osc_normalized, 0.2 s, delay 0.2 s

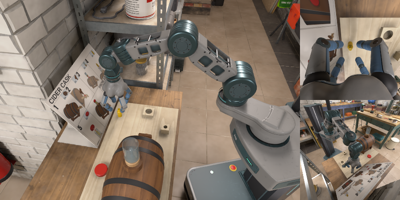R 622 -302 91, 0 0 -100, -40 92 0, 58, tips 0 -39 157, 39 0 157, 0 39 157, -39 0 157. Base. Camera 598 399 812, -13 -69 -71, -98 19 -1

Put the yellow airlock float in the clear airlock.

[0.001, -0.002, -0.095, 0.000, 0.000, 0.000, 0.34, 0.000, 0.000, 0.000, -0.009, 0.000, -0.003, 0.000, -0.009, -0.003, 0.013, 0.000, -0.003, 0.000, 0.000, 0.000]
